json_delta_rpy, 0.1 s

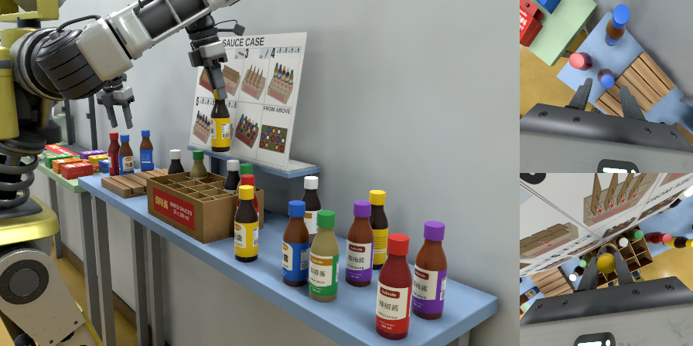R 443 -52 311, 25 -7 -97, -27 -96 0, 29. L 408 471 187, 23 13 -96, 49 -87 0, 50. Base. Camera -213 -1031 390, 61 76 -23, 78 -62 0

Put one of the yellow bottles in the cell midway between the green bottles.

{"right": {"position": {"x": -1.1, "y": 0.3, "z": -11.0}, "grip": 0.01}}
